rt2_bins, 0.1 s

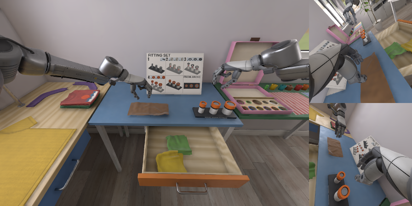R 664 -336 968, 16 19 -97, 63 74 25, 26, tips 15 30 134, 25 72 135, 7 72 135, -10 44 71. L 686 66 875, 4 -19 -98, -14 97 -20, 46, tips 13 -20 134, 26 -82 135, 7 -82 135, -11 -44 71. Base. Head 0 38. Camera 142 -2 1255, 78 0 -62, 0 -100 0

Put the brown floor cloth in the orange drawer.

0 128 128 128 128 128 128 192 128 128 128 128 128 128 128 128 128 128 128 128 130 126 128 131 129 118 141 128 128 128 128 128 128 128 128 128 128 128 128 128 128 128 128 128
